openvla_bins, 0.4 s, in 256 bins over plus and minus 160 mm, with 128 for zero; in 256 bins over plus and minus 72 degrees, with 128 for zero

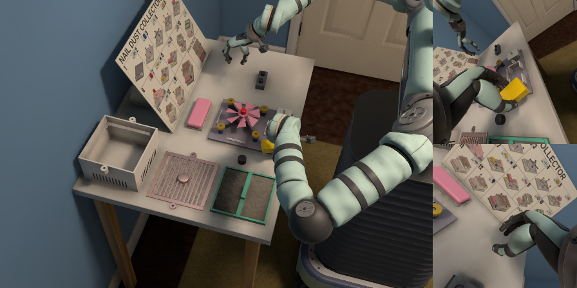R 64 -274 1583, -1 62 78, -96 -23 16, 30, tips 13 18 104, 20 60 105, 5 60 105. L 166 -1 1398, 0 62 78, 15 78 -61, 31, tips 13 -18 105, 20 -61 106, 5 -62 105. Base. Camera 1166, 1 -62 -78

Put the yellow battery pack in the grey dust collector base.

128 128 128 128 128 128 94 128 128 128 128 128 128 128 128 128 134 110 142 128 101 94 53 128 128 128 128 128 128 128 128 128 128 128 128
